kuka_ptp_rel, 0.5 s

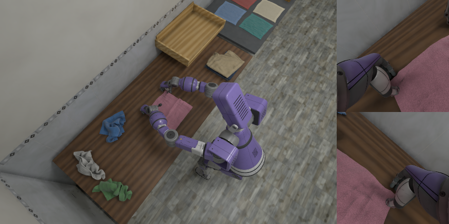R joints 95 9 -67 33 51 -52 20, 717 -107 19, -9 -1 -100, 99 11 -9, 33, tips 15 23 125, 21 71 125, 4 70 125, -13 71 122. L joints 102 20 -94 48 67 -46 35, 700 147 19, -9 0 -100, -99 5 9, 33, tips 15 -23 124, 21 -70 126, 5 -71 125, -13 -71 122. Torso joints 422. Base. Camera 160 604 1583, 24 -33 -91, -79 -62 2

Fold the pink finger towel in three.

R: PTP_REL {A1 -0.11, A2 -0.04, A3 0.03, A4 -0.16, A5 -0.01, A6 0.18, A7 -0.09}
R: GRIP(23.7)
R: SET_thumb({thumb_x 0.1, thumb_y 6.0, thumb_z 0.0})
R: SET_index({index_x -0.2, index_y -5.5, index_z -0.1})
R: SET_middle({middle_x 0.0, middle_y -5.0, middle_z 0.0})
R: SET_ring({ring_x 0.0, ring_y -6.0, ring_z 0.0})
L: PTP_REL {A1 -0.08, A2 -0.06, A3 -0.03, A4 -0.01, A5 -0.12, A6 0.06, A7 0.14}
L: GRIP(24.9)
L: SET_thumb({thumb_x 0.2, thumb_y -3.9, thumb_z 0.2})
L: SET_index({index_x 0.1, index_y 6.9, index_z 0.6})
L: SET_middle({middle_x -1.0, middle_y 4.9, middle_z 0.0})
L: SET_ring({ring_x 0.0, ring_y 6.0, ring_z 0.0})
